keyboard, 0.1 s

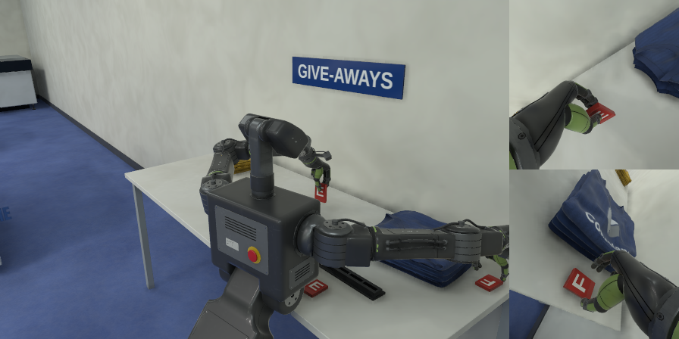R 724 780 1142, 17 98 9, -52 1 85, 66, tips 15 6 124, 24 87 125, 6 88 125, -10 40 66, -21 40 59. L 239 626 1510, 0 100 -1, -70 0 -72, 6, tips 15 -37 123, 23 -59 124, 6 -59 124, -10 -43 56, -22 -41 51. Base. Camera 828, -1 34 94, 100 3 0

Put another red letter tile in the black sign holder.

R> d1 f7 w3 x1 L> x6
